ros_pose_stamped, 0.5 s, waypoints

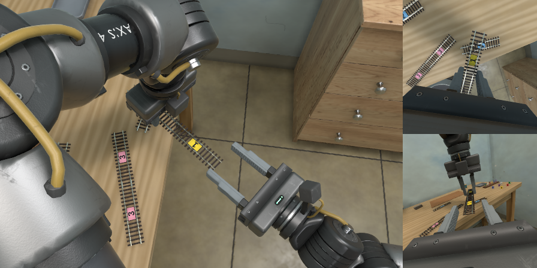R 439 350 873, 50 87 0, 87 -50 0, 54. L 512 483 867, 8 12 -99, 85 -52 0, 29. Camera 215 351 1445, 42 8 -90, 21 -98 1
right_pose: {position: {x: 0.4388, y: 0.3505, z: 0.8732}, orientation: {x: -0.612, y: -0.355, z: -0.612, w: 0.352}}
right_gripper: {position: 0.0543}
left_pose: {position: {x: 0.5125, y: 0.4829, z: 0.8669}, orientation: {x: -0.871, y: -0.486, z: -0.062, w: 0.034}}
left_gripper: {position: 0.0288}

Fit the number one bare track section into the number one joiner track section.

right_pose: {position: {x: 0.4386, y: 0.3506, z: 0.8732}, orientation: {x: -0.612, y: -0.355, z: -0.612, w: 0.352}}
left_pose: {position: {x: 0.5012, y: 0.5713, z: 0.8360}, orientation: {x: -0.968, y: -0.238, z: -0.070, w: 0.019}}
left_gripper: {position: 0.0157}
